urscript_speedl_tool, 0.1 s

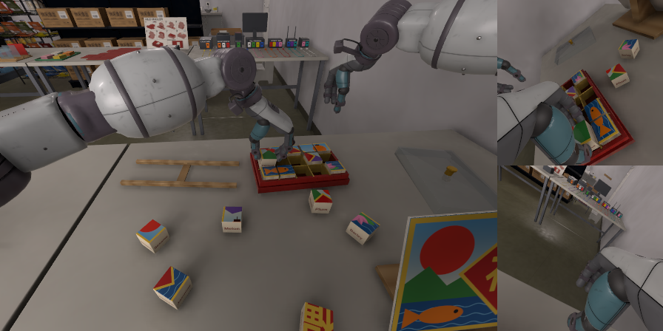R 286 277 674, 0 100 0, -2 0 100, 52, tips 21 21 153, 30 94 155, 6 94 155. L 58 353 484, -10 99 7, -99 -9 -15, 40, tips 22 -27 153, 30 -87 155, 6 -88 154. Base. Camera 431, 0 63 77, 100 0 0

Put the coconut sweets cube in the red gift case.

speedl(in_tool([0.000, 0.000, 0.000, 0.00, 0.00, 0.00]), a=5) # right
rq_move(142) # right
set_thumb([0.000, 0.000, 0.000]) # right
set_index([0.000, 0.000, 0.000]) # right
set_middle([0.000, 0.000, 0.000]) # right
speedl(in_tool([-0.009, 0.007, 0.021, 0.20, 0.21, 0.00]), a=5) # left
rq_move(202) # left
set_thumb([0.000, 0.000, 0.000]) # left
set_index([0.000, 0.000, 0.000]) # left
set_middle([0.000, 0.000, 0.000]) # left
set_base([0.000, 0.000, 0.00])
